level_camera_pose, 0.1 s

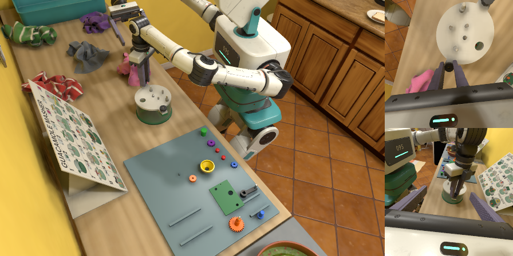R -199 651 1073, 49 43 -76, -84 0 -54, 128. L -164 782 945, 0 100 0, -38 0 -92, 25. Base. Camera 893, 4 75 66, 100 -6 0
R450663518549543424416500446128 L459695486500600500462500408025 B500500500

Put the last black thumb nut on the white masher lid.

L459696486500600500426500432000
